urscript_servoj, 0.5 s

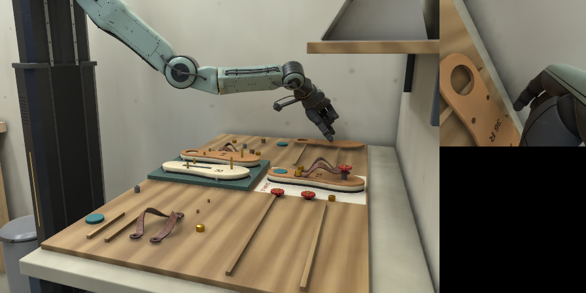R joints -36 43 52 33 -56 -95, 666 538 57, 54 20 -82, -35 94 0, 54, tips 20 6 149, 19 106 150, 8 52 89, -13 49 79. Torso joints 667. Base. Camera 1212 -689 343, -63 74 -25, 76 65 0
servoj([-0.6344, 0.7425, 0.9053, 0.5732, -0.9845, -1.6569])
rq_move(135)
set_thumb([0.020, 0.006, 0.149])
set_index([0.019, 0.106, 0.150])
set_middle([0.008, 0.052, 0.089])
set_ring([-0.013, 0.049, 0.079])
set_torso([0.667])
set_base([0.000, 0.000, 0.0000])

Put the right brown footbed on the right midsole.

servoj([-0.6344, 0.7501, 0.8206, 0.6016, -0.9198, -1.7072])
rq_move(144)
set_thumb([0.020, 0.009, 0.149])
set_index([0.019, 0.102, 0.150])
set_ring([-0.013, 0.049, 0.080])
set_base([0.000, 0.000, -0.0004])
